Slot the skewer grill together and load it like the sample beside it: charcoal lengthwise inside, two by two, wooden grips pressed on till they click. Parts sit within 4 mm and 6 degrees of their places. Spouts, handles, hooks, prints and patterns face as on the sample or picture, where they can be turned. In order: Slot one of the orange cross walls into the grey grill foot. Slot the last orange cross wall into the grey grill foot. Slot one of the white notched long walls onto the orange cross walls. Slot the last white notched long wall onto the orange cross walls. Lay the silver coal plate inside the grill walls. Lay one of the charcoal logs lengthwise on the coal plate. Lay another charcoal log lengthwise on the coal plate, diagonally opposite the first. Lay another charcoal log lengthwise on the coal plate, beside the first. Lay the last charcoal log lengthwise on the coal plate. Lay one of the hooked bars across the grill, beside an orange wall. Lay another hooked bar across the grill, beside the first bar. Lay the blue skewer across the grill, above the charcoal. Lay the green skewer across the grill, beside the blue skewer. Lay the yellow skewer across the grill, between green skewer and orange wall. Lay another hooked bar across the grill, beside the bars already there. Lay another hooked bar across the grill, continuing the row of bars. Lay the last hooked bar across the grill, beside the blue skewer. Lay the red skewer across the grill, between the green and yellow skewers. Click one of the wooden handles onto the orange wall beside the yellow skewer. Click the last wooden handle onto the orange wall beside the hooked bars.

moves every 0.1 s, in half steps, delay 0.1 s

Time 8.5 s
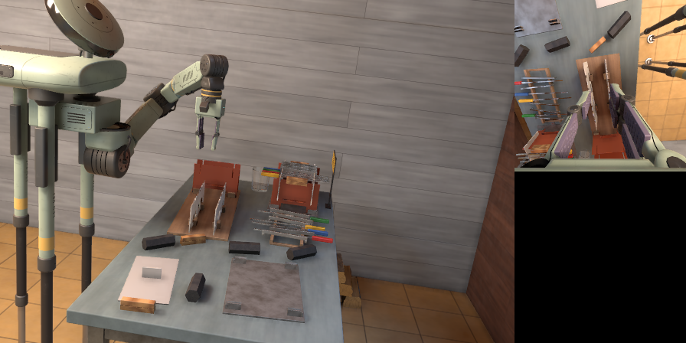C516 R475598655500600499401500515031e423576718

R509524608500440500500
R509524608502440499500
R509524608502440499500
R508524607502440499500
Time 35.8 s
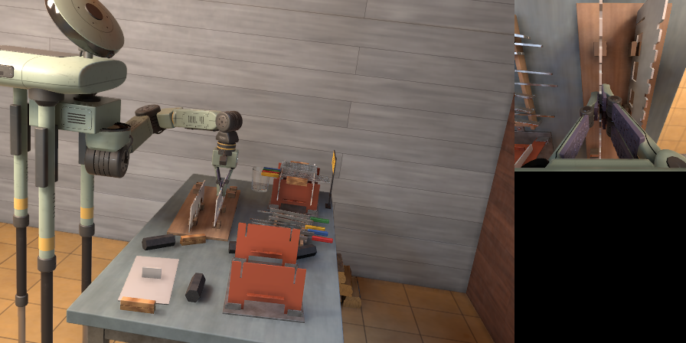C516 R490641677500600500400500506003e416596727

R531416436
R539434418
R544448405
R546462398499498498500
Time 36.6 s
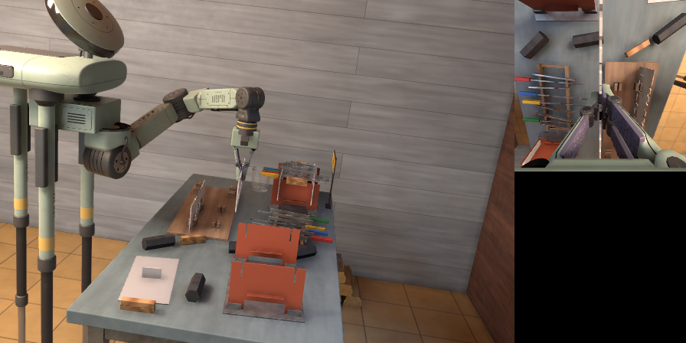C516 R506618643499600500400499505003e446577707

R549488397
R550488398e580508419
R548488399e576514414
R548490397
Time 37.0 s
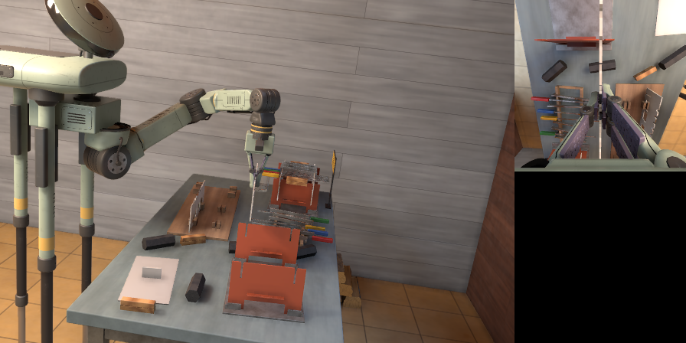C516 R516615620499600500400499505003e463575690

R549488395
R548486397
R549486397
R551488396
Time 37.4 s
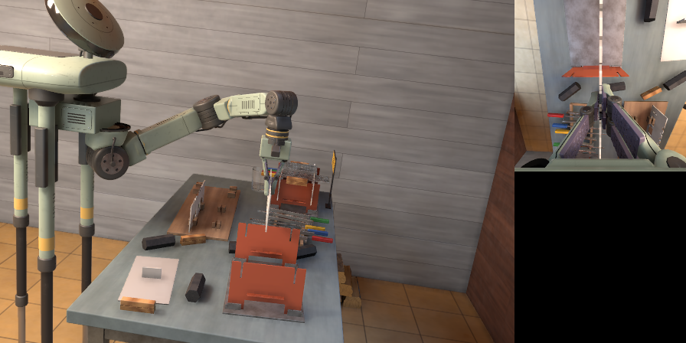C516 R526613598499600500400499505003e475575669

R549490397499498498500
R548494399
R547500406
R539518424
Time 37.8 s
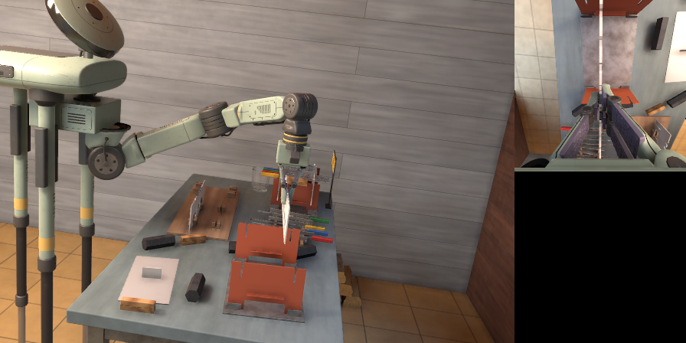C516 R536612576499600500400499504003e481576643

R526532451
R515534477
R507526495
R501514504
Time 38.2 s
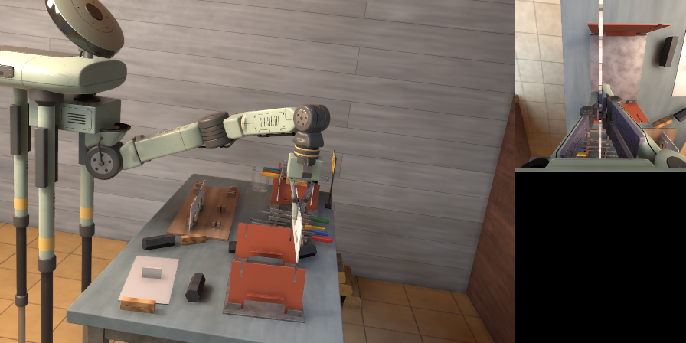C516 R542617564499600500400499504003e482581627

hold
hold
hold
R500508500
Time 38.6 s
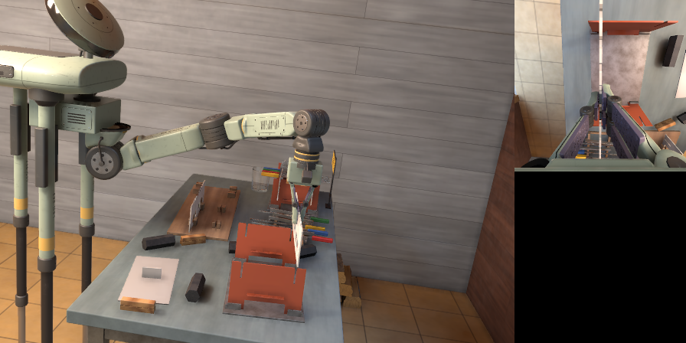C516 R542619565500600500400500504003e483582629

R500520500501500502500
R500528500
R499528498
R499530498
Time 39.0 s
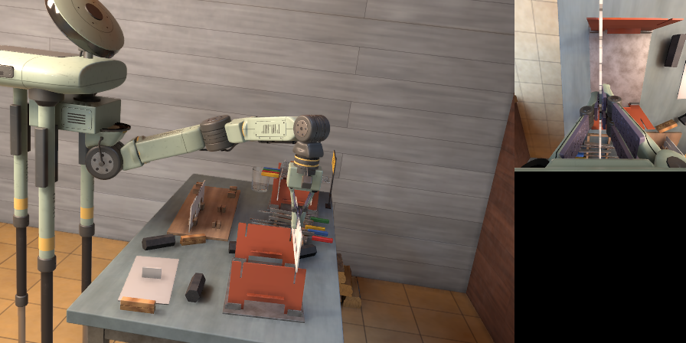C516 R542624564499600500400499504003e483584629

R499534498
R499530498
R500530500
R500536504
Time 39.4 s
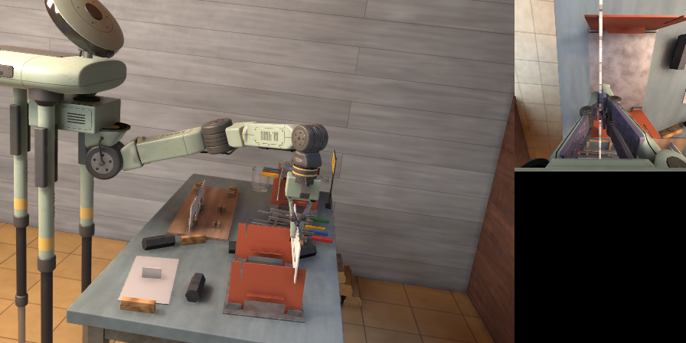C516 R542629563500600500400500505003e484586630

R501536508
R501532514
hold
hold
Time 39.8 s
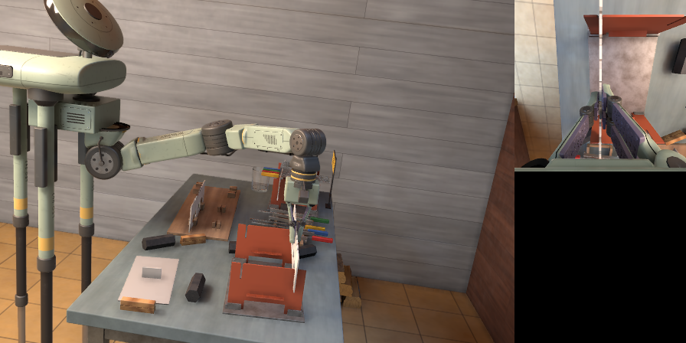C516 R542631561500600498400501505003e485587630

hold
R502510521
R503496523
R503486523
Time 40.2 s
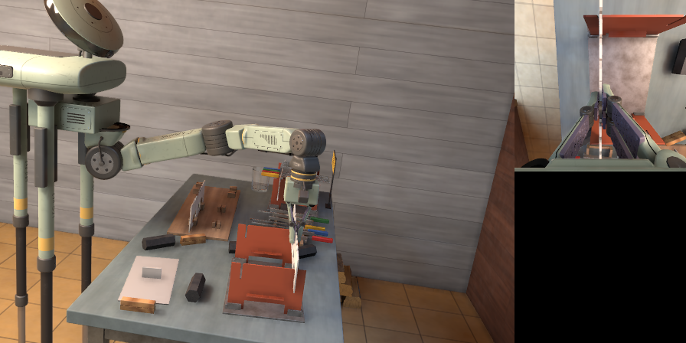C516 R542631561500600497400500505003e485587631

R504482520
hold
R501494508
R500496506
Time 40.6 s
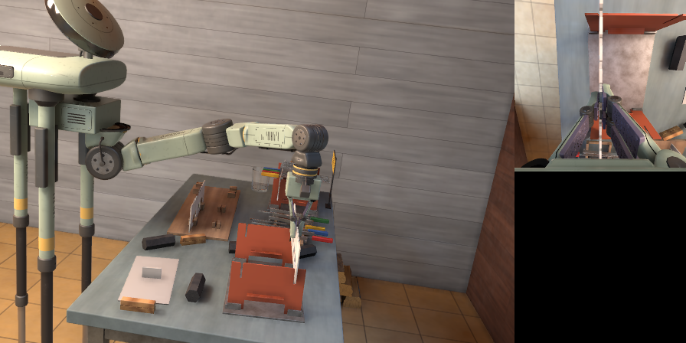C516 R542629564499600498400499504003e485586632

hold
hold
R500496504500500500500
R500494504498500501500
R501496504496500501500
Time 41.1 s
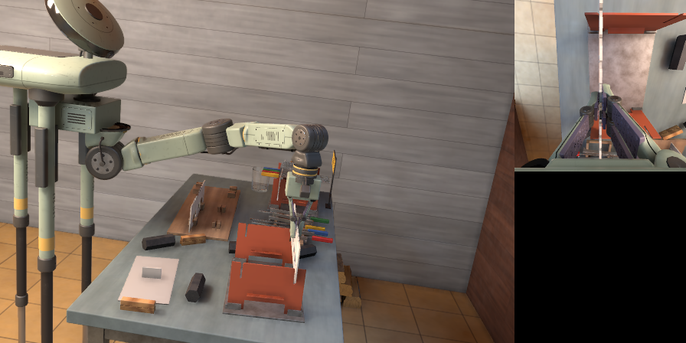C516 R542629564499600498400499504003e485586632

R501498502
R500506500498500501500
R499516498
R500526500
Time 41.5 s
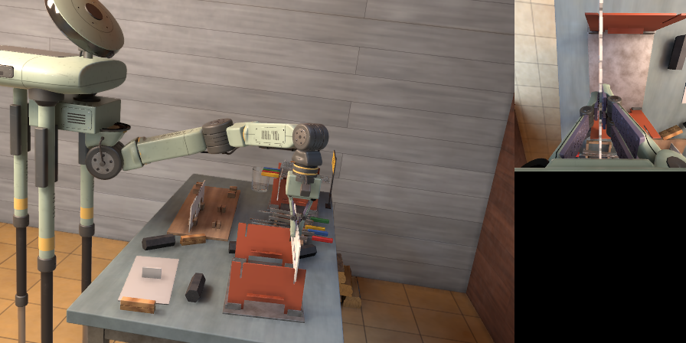C516 R542629564498600497400498505003e485586632

R501532502
R502534506
R502534510
R503534512
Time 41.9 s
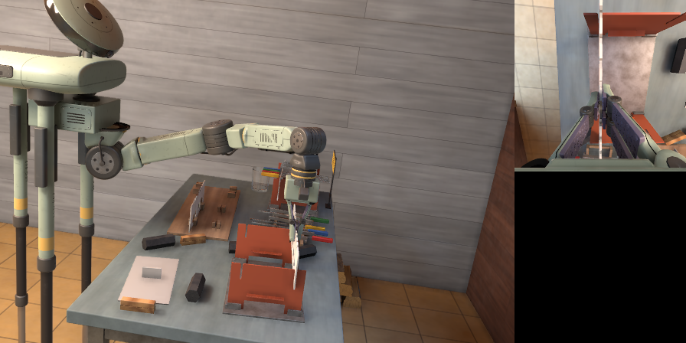C516 R542631562500600496400500505003e485587633

hold
hold
R503506512495498504500
R503484512487498505500
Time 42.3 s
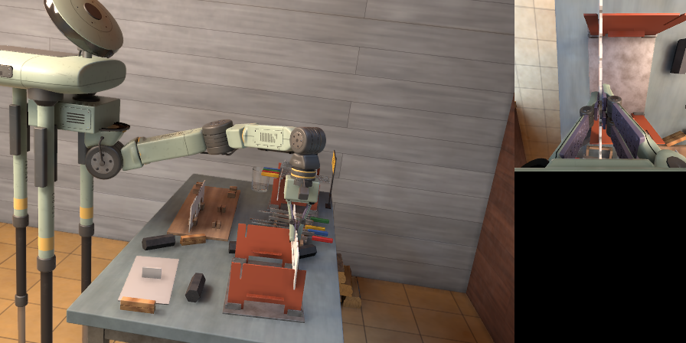C516 R542631562500600494400500505003e485587633

R502474510
R500474506494500500500
R498476501
R500474504
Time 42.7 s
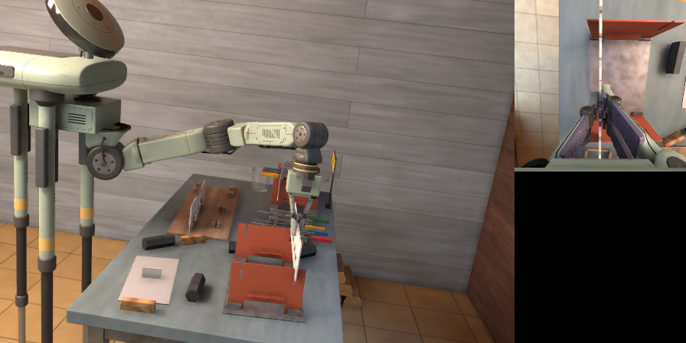C516 R542627564498599488400498504003e485587637

R500468506
R499464503
R497470493
R499478487
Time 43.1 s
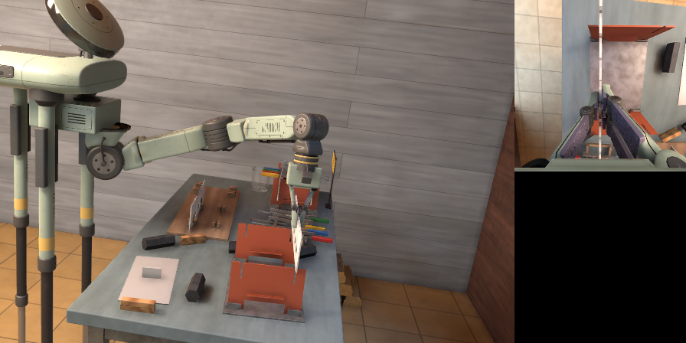C516 R542622565498599488400499504003e484584636

R501488491
hold
hold
hold
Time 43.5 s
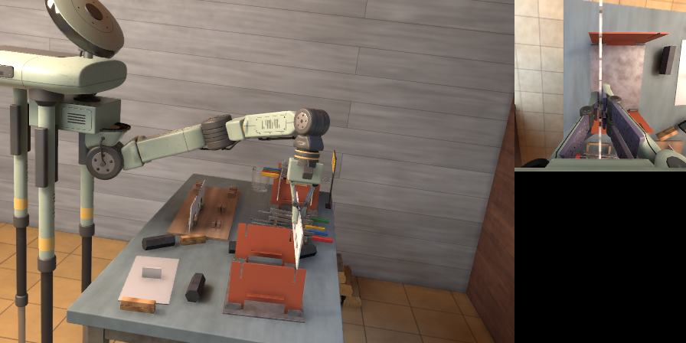C516 R542619563498599488400499504003e484583633

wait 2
R497498499
hold
R500498500
hold
